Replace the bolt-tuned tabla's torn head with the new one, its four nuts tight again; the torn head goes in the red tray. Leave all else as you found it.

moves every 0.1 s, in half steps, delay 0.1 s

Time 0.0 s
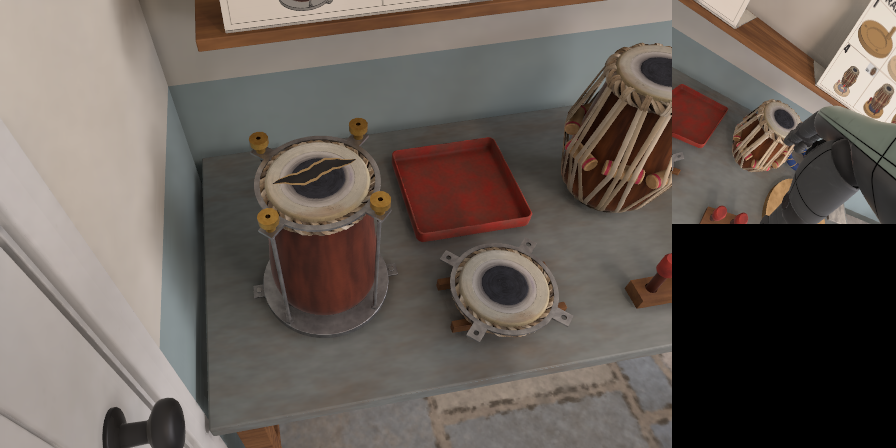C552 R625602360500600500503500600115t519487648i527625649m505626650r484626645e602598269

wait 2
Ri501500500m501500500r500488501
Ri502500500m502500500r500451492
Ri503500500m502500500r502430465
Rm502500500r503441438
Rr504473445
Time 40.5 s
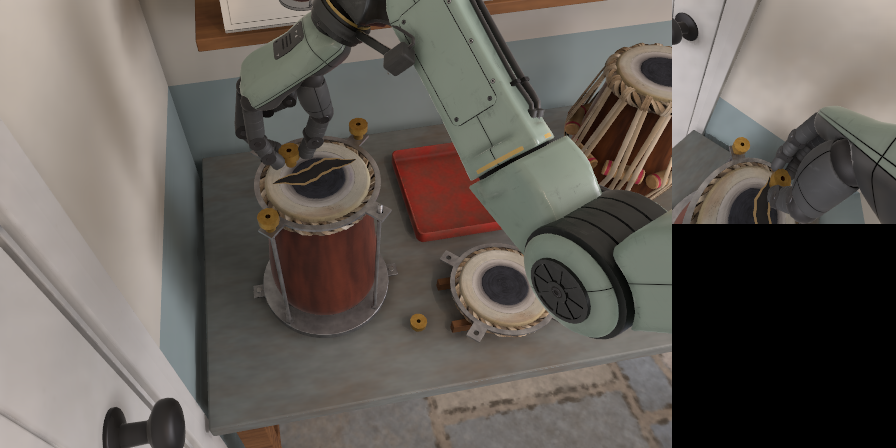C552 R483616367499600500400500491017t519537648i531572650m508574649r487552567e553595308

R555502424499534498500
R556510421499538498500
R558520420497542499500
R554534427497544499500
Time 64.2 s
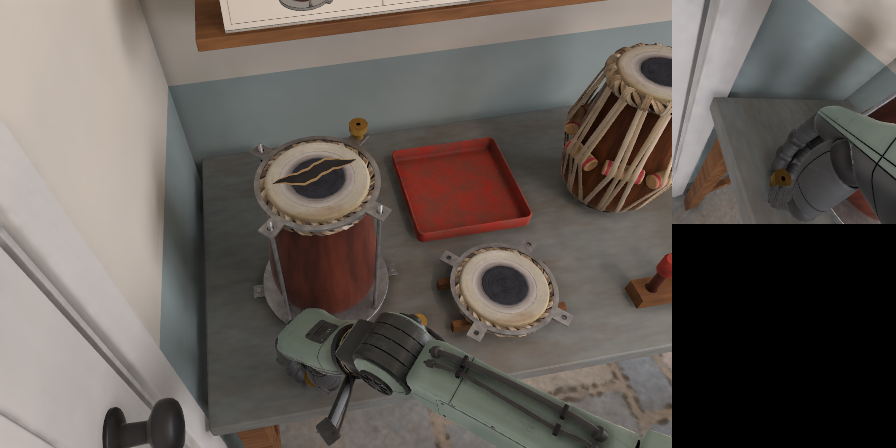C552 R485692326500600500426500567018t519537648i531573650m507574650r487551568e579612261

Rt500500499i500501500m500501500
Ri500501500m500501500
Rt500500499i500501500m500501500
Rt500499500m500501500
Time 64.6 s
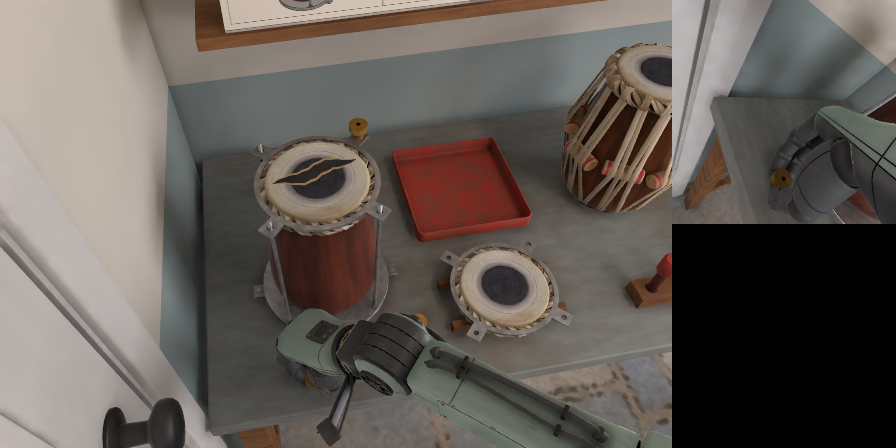C552 R485692326500600500426500567021t519535648i531575651m507576650r487551568e579612261

Rt500495501i500505500m500505500r500500501
Rt500494501i500508499m501506500r500498505
Rt501496500i500506499m501504500r500499506
Rt501500500i500502500r500499506
R498490501r500499506
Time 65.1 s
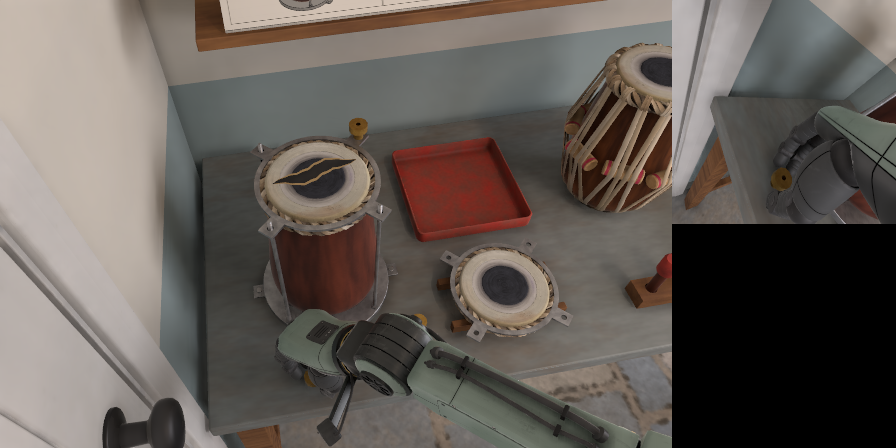C552 R486692326500600500426500567031t518530649i531581650m508581650r487550571e579612261

R498472501i500499500r500499505
R500452500r500499504
R500434500
R500416500500492500500
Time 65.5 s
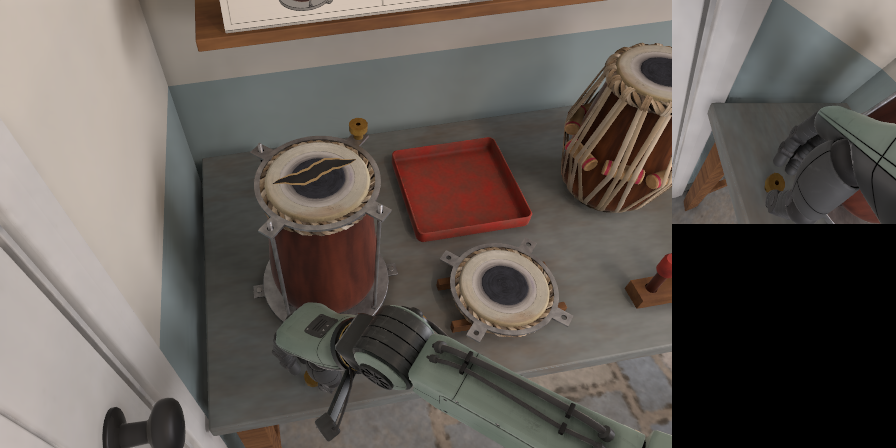C552 R485686326500600500426500567031t519531649i531581650m508581650r487549578e580612260

R500398500500482500500
R500388500499478498500
R498386501499478498500
R499386503499478498500
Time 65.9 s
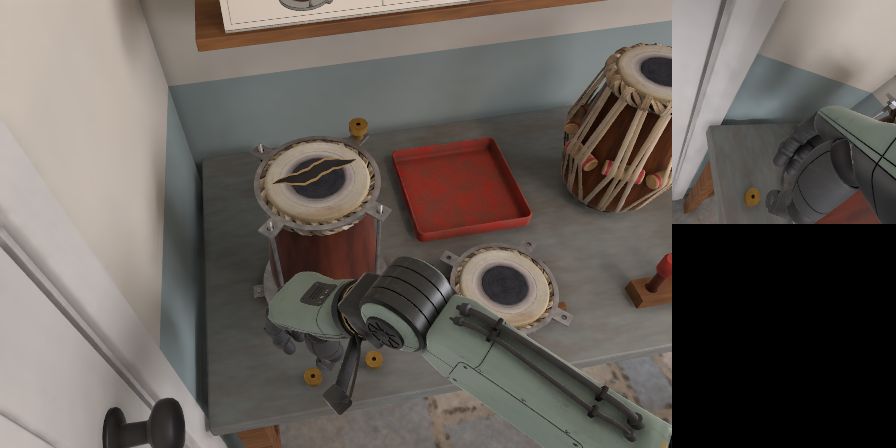C552 R486665326500600500419500559031t519531649i531581650m508581650r487549579e581612259

R499384503499478498500
R501386511499478498500
R506388524497476499500
R511400544497474499500
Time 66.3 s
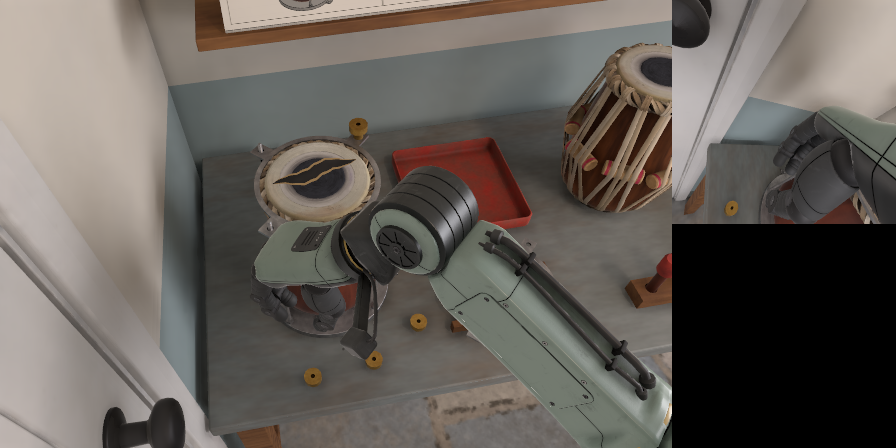C552 R486639327500600501410499545031t519531649i531581650m508581650r487549579e576611264

R517414568499472498500
R524436589499472498500
R530460601499472498500
R532478609499474498500
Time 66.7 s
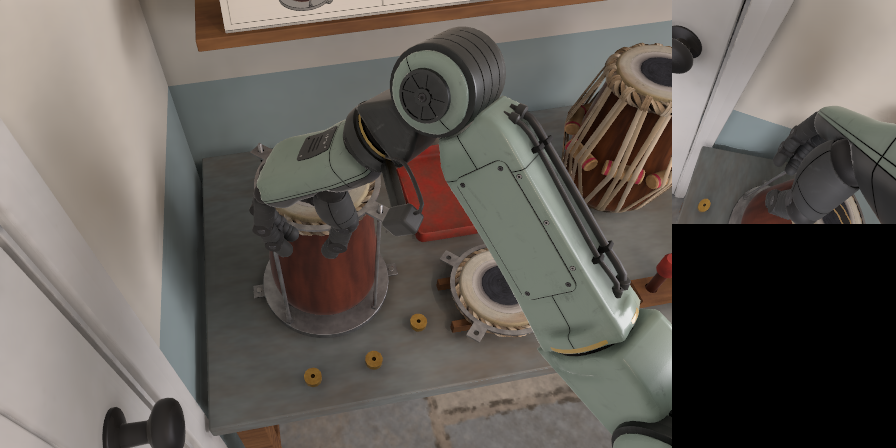C552 R489621340500600500403500525031t519531649i531581650m508581650r487549579e566608280

R533490611500478500500
R533496611500480500500
R532500609500480500500
R532500609500480500500
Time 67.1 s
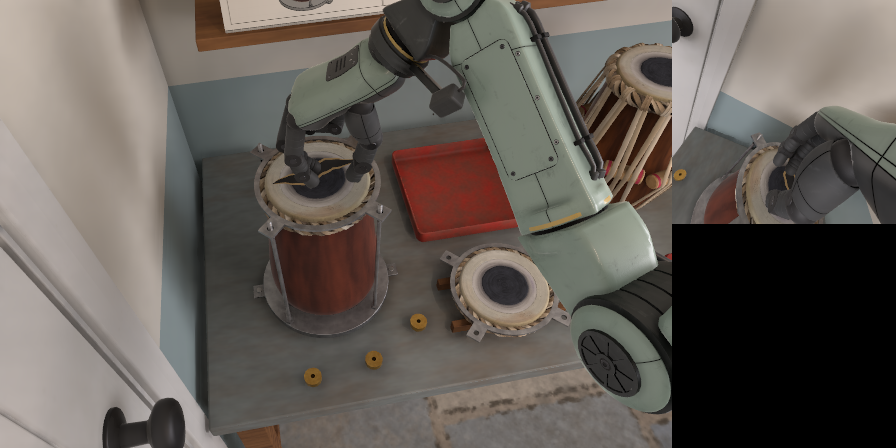C552 R496618365500600500400500507031t519531649i531581650m508581650r487549579e561601300

R533500607502480499500
R527508590502484499500
R518524561503490501500
R510534533503494501500
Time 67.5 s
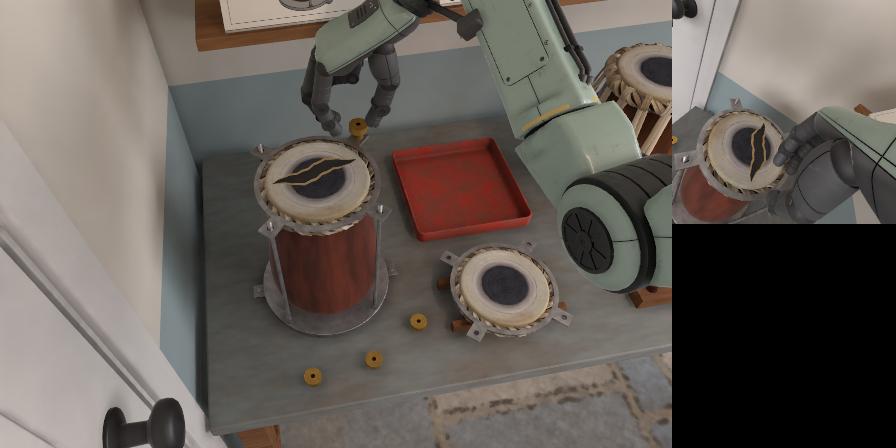C552 R503619387500600499400500491031t519531649i531581650m508581650r487549579e560589319

R504536512
R500526500
R499514498
hold
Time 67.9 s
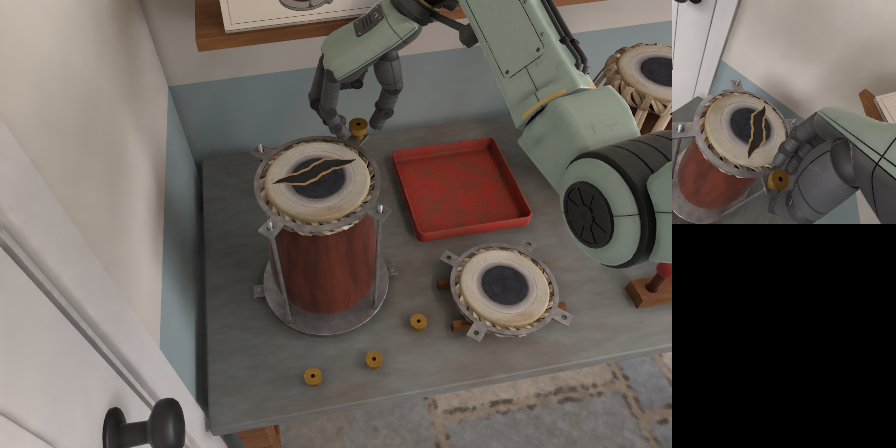C552 R504626392500600499401500489031t519531649i531581650m508581650r487549579e561587321

hold
hold
R491502473504500500500
R478502453507500501500
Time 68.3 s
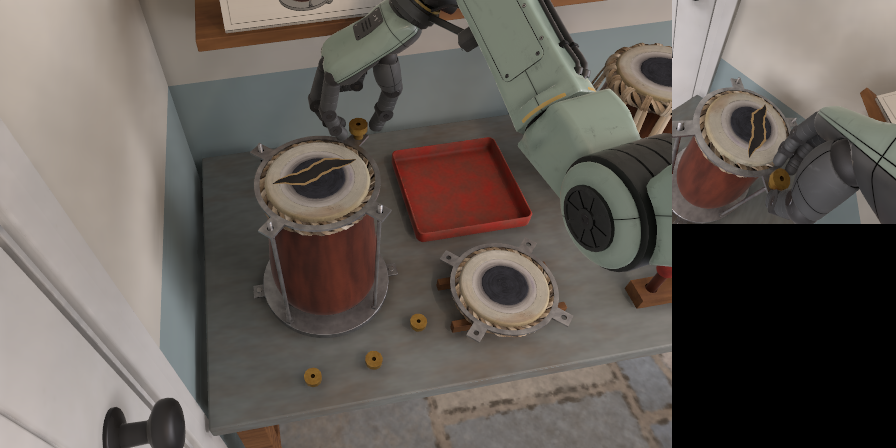C552 R504626391500600501401500489031t519531649i531581650m508581650r487549579e561588321

R461502464509500500500
R453500488510500502500
R485502506508500503500
R524502515507500501500
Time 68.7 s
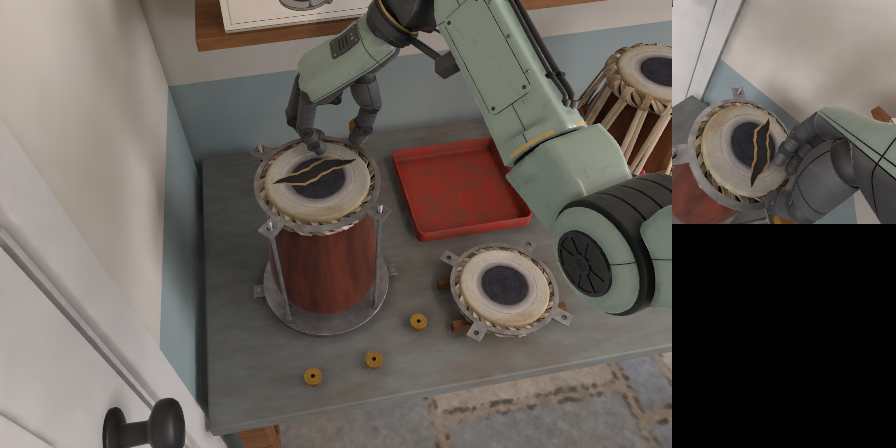C552 R496627386499600508401500489031t520531649i531581650m508581650r487549579e559592314

R534500525
R526498536t496495501
R504498543501500502500t492493501
R486500546t486492501
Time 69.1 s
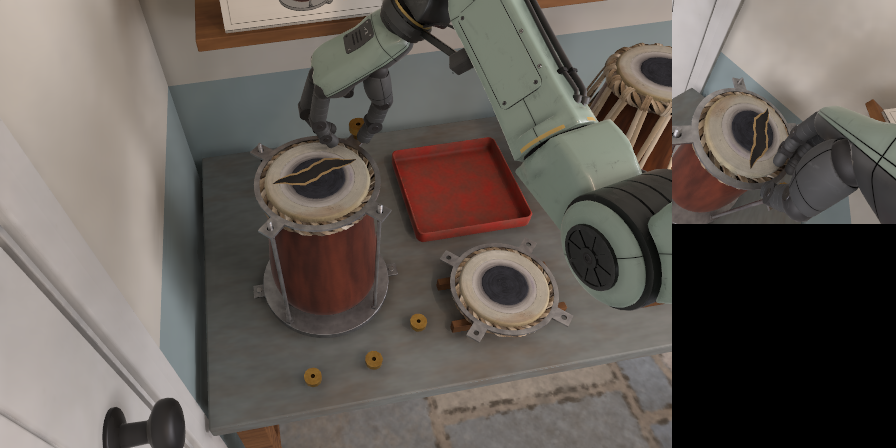C552 R501627389499600509401500489026t530537648i531581650m508581650r487549579e561592315

R470500534
R459500508t488509498
R467500479t495508499
R481496463t499506499
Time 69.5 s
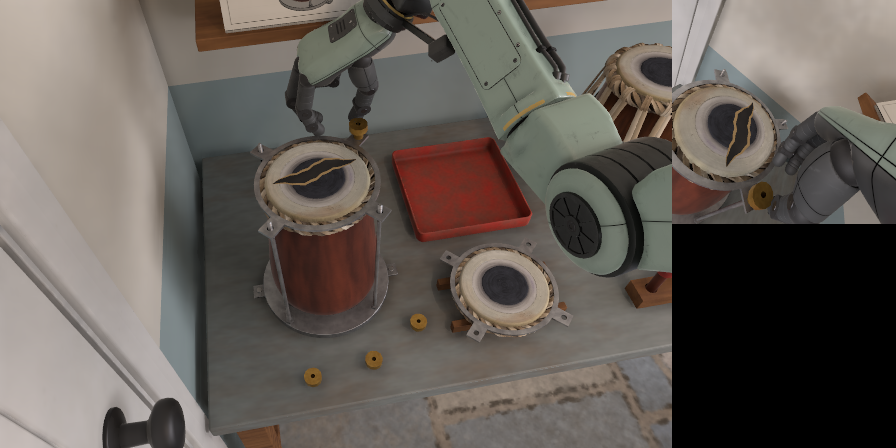C552 R496627395499600509401500489036t514527649i531581650m508581650r487549579e558588320

R504498460t503504500
R522500468t506501500
R534504482t508497501
R540504499t508491502
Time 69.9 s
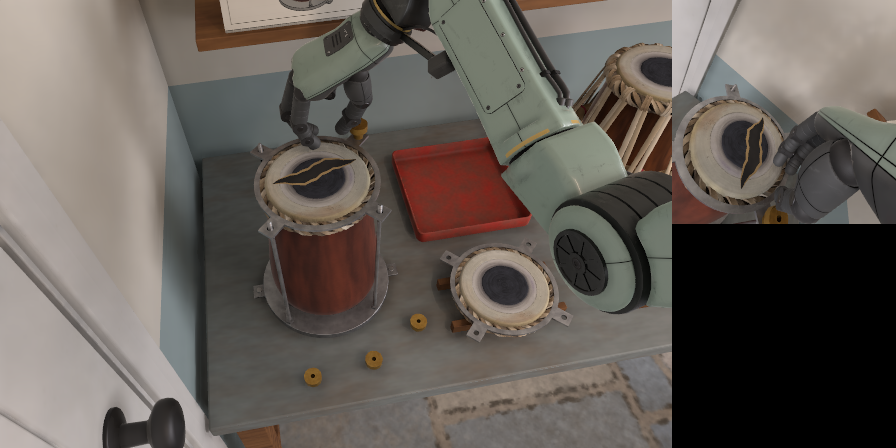C552 R495626387498599511401500489021t513541646i531581650m508581650r487549579e558592314

R537504519t506487503
R528504537t503482504
R511506546t496480504
R491506548t490481504
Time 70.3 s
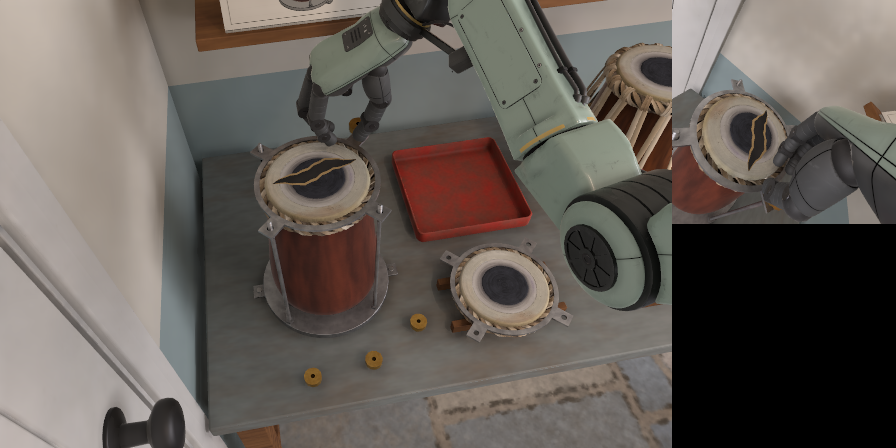C552 R501626389499600510401500489026t533537647i531581650m508581650r487549579e561592315

R470502534t485490502
R459500508t488502500
R467498479t494506499
R481496463t498509499
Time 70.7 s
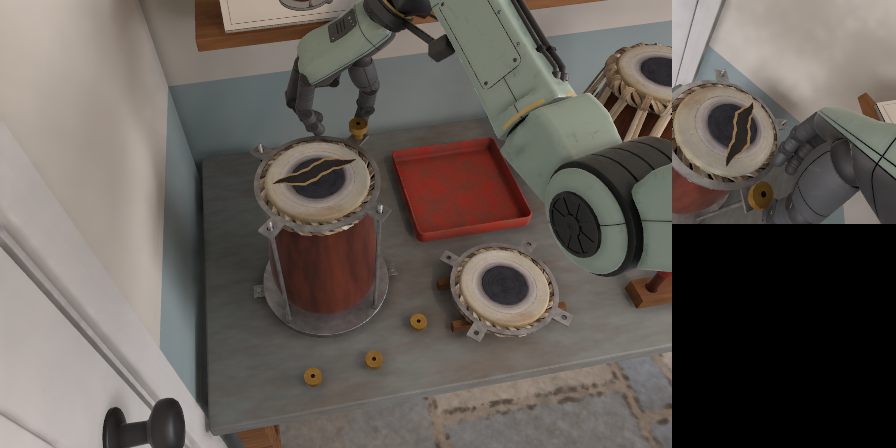C552 R495627395499600510401500489044t514519650i531581650m508581650r487549579e558588320

R501498459t505511499
R518502461t512510500
R534504475t517503501
R545504492t517495503
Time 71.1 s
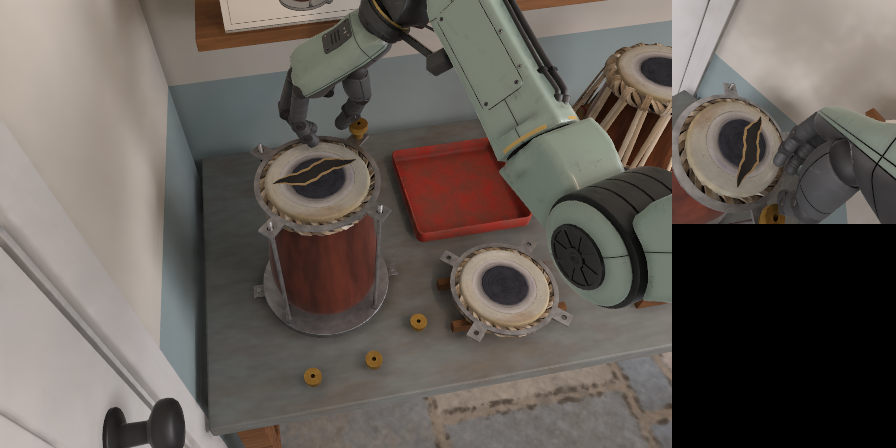C552 R495626388498599511401500488022t510540646i531581650m508581650r487549579e558592315

R541506515t512489503
R527506535t505485503
R505502545t499488502
R485500540t494491501
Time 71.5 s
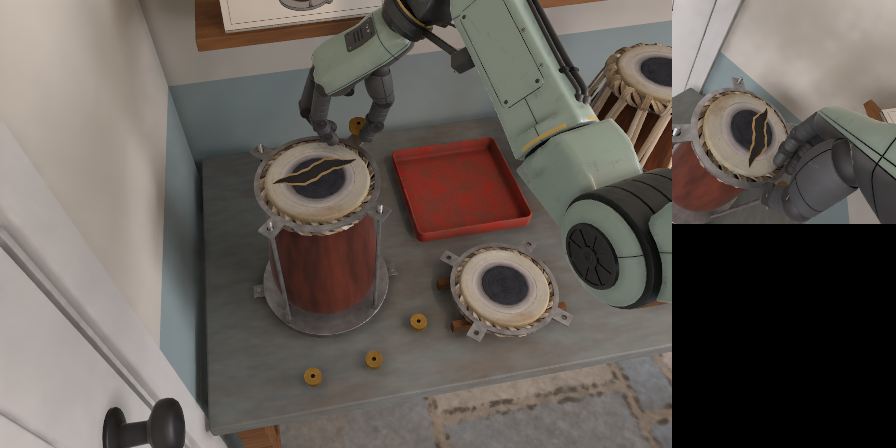C552 R501626390498600510401499489031t532531649i531581650m508581650r487549579e561592315

R467498524
R460498505t491506500
R464498483t491513499
R474500464t496518498
